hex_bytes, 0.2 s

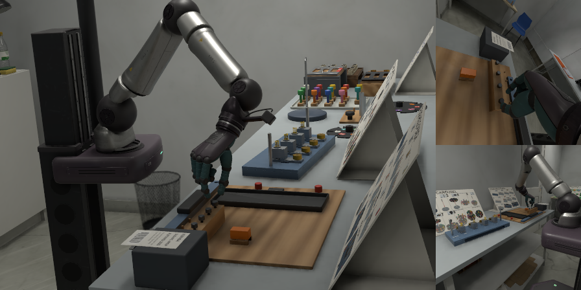R -38 480 1432, -6 100 -4, -74 -7 -67, 13, tips 15 27 124, 15 67 126, 7 43 75, -10 40 66, -21 39 60. Base. Camera 568, -2 25 97, 100 6 0

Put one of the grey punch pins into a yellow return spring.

8017F9818800800800DDA800800800800800800800800800800800800800800800800800800
